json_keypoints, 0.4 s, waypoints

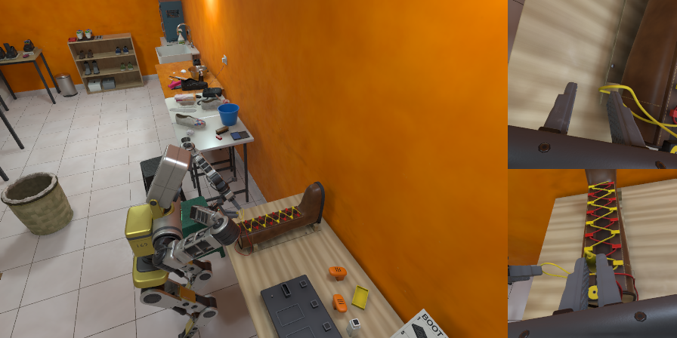R 360 1 259, 83 22 -52, 26 -96 0, 11. L 402 177 135, 47 -29 -84, 15 -90 40, 36. Base. Camera 239 -953 1286, 18 77 -61, 97 -24 -1
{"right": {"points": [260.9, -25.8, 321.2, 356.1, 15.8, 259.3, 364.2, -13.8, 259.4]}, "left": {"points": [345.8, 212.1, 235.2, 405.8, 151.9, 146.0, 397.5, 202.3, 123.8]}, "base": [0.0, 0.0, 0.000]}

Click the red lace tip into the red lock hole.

{"right": {"points": [261.2, -13.7, 267.3, 359.0, 23.2, 207.5, 364.3, 3.9, 207.5]}, "left": {"points": [342.0, 221.4, 279.7, 396.4, 160.5, 187.4, 389.9, 211.7, 166.6]}, "base": [-0.1, -0.1, 0.000]}
